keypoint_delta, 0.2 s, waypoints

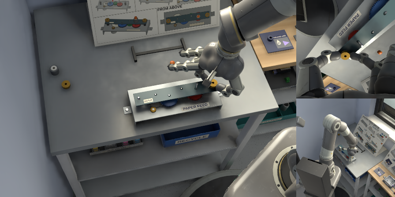R 218 941 573, -4 100 3, -81 -5 59, 24, tips 0 -25 157, 30 123 159, 0 22 159, -30 123 159. Base. Camera 1004, 3 87 49, 100 -4 0

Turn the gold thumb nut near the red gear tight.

R500500501483500510516502490t500508496i500492506m500488494r500492507 B500500500
